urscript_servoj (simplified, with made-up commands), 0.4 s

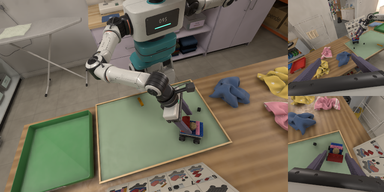R joints 86 36 -75 73 -88 72 -18, 645 -149 131, 32 41 -86, 80 -60 1, 77. L joints -11 81 82 121 -66 97 4, 335 368 409, 76 -34 -55, -48 -87 -13, 128. Torso joints 323. Base. Camera 815 -379 674, -57 18 -80, 41 91 -9
right: servoj([1.5094, 0.6317, -1.3101, 1.2711, -1.5326, 1.2505, -0.3146])
right: rq_move(101)
left: servoj([-0.1884, 1.4184, 1.4312, 2.1077, -1.1537, 1.7016, 0.0715])
left: rq_move(0)
set_torso([0.323])
set_base([0.000, 0.000, 0.0000])

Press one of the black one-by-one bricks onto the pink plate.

right: servoj([1.5014, 0.7919, -1.2920, 1.5393, -1.5782, 1.2000, -0.0940])
right: rq_move(188)
left: servoj([-0.1876, 1.4184, 1.4324, 2.1096, -1.1529, 1.7023, 0.0734])
